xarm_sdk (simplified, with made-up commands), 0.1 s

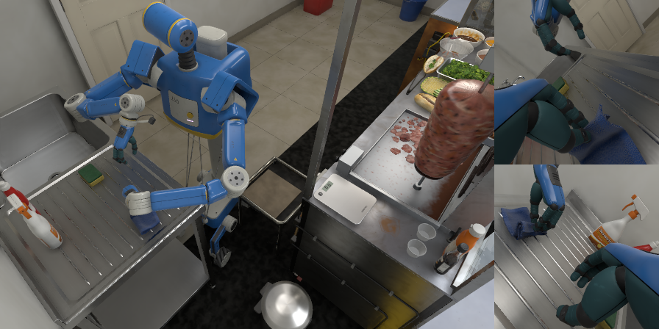R 411 -65 1021, 2 -1 -100, 100 3 2, 42, tips 15 18 124, 21 75 125, 4 75 126. L 539 75 956, -5 -18 -98, 26 95 -19, 2, tips 15 -34 124, 22 -50 125, 9 -51 126. Base. Camera 902 817 2026, -54 -34 -77, -53 85 -1
right.set_servo_cartesian([410.7, -65.3, 1020.7, 178.7, 0.3, 91.7])
right.set_gripper_position(369)
right.move_thumb(15.5, 18.3, 124.1)
right.move_index(21.0, 75.2, 125.4)
right.move_middle(3.8, 74.9, 125.6)
left.set_servo_cartesian([538.6, 74.5, 955.7, -169.3, -0.3, 164.9])
left.set_gripper_position(14)
left.move_thumb(15.1, -34.1, 124.4)
left.move_index(21.6, -50.4, 125.5)
left.move_middle(8.7, -51.0, 125.7)
base.move(0.0, 0.0, 0.0)

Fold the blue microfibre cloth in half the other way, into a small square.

right.set_servo_cartesian([410.9, -65.0, 1020.4, 178.7, 0.4, 91.7])
right.set_gripper_position(370)
right.move_thumb(15.6, 18.1, 124.1)
right.move_index(20.9, 74.9, 125.3)
right.move_middle(3.9, 74.9, 125.6)
left.set_servo_cartesian([545.4, 99.4, 958.6, -163.7, -0.1, 164.8])
left.set_gripper_position(0)
left.move_thumb(20.1, -71.4, 105.7)
left.move_index(18.3, -26.3, 112.5)
left.move_middle(4.7, -38.1, 118.9)
